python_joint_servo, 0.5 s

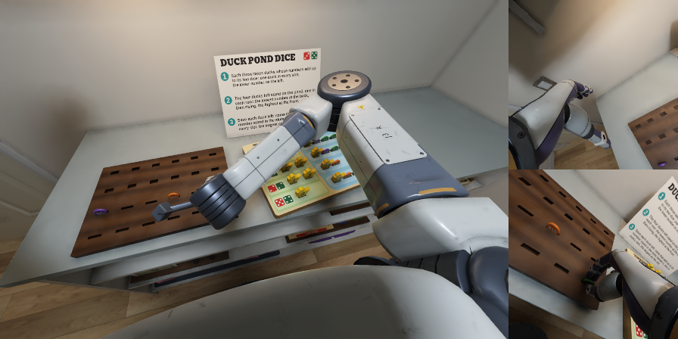R joints 93 13 -102 131 52 -98 119, 376 20 838, 0 0 -100, 100 1 0, 12, tips 15 34 125, 24 61 126, 7 60 125, -10 40 66, -21 39 59. L joints 119 49 -75 67 82 -96 17, 607 381 1218, 0 0 -100, -100 0 0, 96, tips 15 12 123, 21 -106 124, 4 -106 125, -13 -107 122, -28 -104 102. Torso joints 581. Base. Head -15 51. Camera 124 -19 1286, 61 -16 -78, -25 -97 0
right.servo_j([1.622, 0.222, -1.786, 2.293, 0.907, -1.703, 2.082])
right.gripper.move(0.012)
right.move_thumb(0.015, 0.034, 0.125)
right.move_index(0.024, 0.061, 0.126)
right.move_middle(0.007, 0.060, 0.125)
right.move_ring(-0.010, 0.040, 0.066)
right.move_little(-0.021, 0.039, 0.059)
left.servo_j([2.077, 0.860, -1.306, 1.178, 1.425, -1.682, 0.298])
left.gripper.move(0.096)
left.move_thumb(0.015, 0.012, 0.123)
left.move_index(0.021, -0.106, 0.124)
left.move_middle(0.004, -0.106, 0.125)
left.move_ring(-0.013, -0.107, 0.122)
left.move_little(-0.028, -0.104, 0.102)
torso.move(0.581)
base.move(0.000, 0.000, 0.000)
head.move(-0.255, 0.893)

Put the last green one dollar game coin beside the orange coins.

right.servo_j([1.619, 0.222, -1.790, 2.292, 0.901, -1.702, 2.082])
right.gripper.move(0.000)
right.move_thumb(0.015, 0.040, 0.125)
right.move_index(0.024, 0.051, 0.126)
right.move_middle(0.007, 0.053, 0.125)
